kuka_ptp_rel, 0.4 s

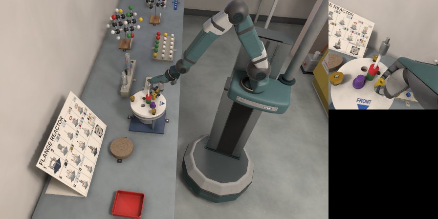R joints 72 27 127 -16 26, 248 -481 178, 29 -5 -96, -4 -100 4, 7, tips 15 30 124, 15 61 125, 7 43 73. Torso joints 700. Base. Camera 1177 -126 1173, -64 -20 -74, -35 93 5

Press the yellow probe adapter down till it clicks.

PTP_REL {A1 -0.18, A2 -0.32, A3 0.08, A4 0.22, A5 0.14}
GRIP(0.0)
SET_thumb({thumb_x 0.2, thumb_y 2.0, thumb_z -0.5})
SET_middle({middle_x 0.1, middle_y 0.2, middle_z -3.0})
